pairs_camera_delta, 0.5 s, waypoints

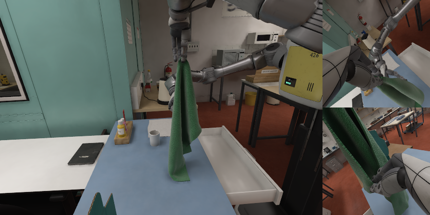R 128 26 751, 66 65 -38, -70 35 -62, 0, tips 17 43 135, 25 55 136, 6 53 136, -11 51 132. L 82 -186 617, 4 93 37, -4 37 -93, 0, tips 17 -42 135, 25 -54 135, 6 -54 136, -11 -51 132. Base. Camera 1381, -4 -93 -36

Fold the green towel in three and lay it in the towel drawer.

R: position x=-2 y=-35 z=+16 rotation rx=+8.1 ry=+3.8 rz=+8.3 thumb thumb_x=+4 thumb_y=+38 thumb_z=-19 index index_x=-5 index_y=-20 index_z=-10 middle middle_x=+0 middle_y=-11 middle_z=-7 ring ring_x=+0 ring_y=+0 ring_z=+0 | L: position x=+4 y=+0 z=-18 rotation rx=+1.0 ry=-14.2 rz=-3.5 thumb thumb_x=+4 thumb_y=-36 thumb_z=-18 index index_x=-5 index_y=+20 index_z=-10 middle middle_x=-1 middle_y=+13 middle_z=-7 ring ring_x=+0 ring_y=-1 ring_z=+0 | base forward=+0 left=+0 turn_left=+0.0
